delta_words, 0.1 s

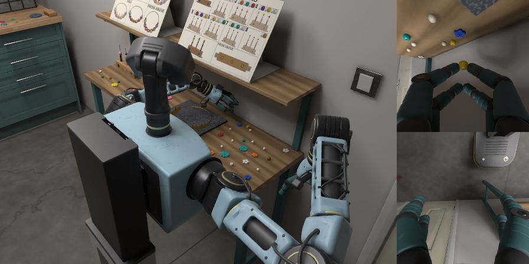R 280 635 584, -1 100 0, -65 -1 76, 112, tips 19 -66 131, 19 66 131, -19 66 131, -19 -66 131. L 166 803 1327, 84 55 -4, 5 0 100, 9, tips 18 13 131, 19 -12 130, -19 -7 129, -19 7 129. Base. Camera 1706, 0 58 81, 100 -1 0

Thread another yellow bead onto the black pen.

R tipaway 0m500500500r500500500 L left 49 up 26 away 38 ccw 6 tipright 2 close 9t500496498i500507497m500502499r500498499
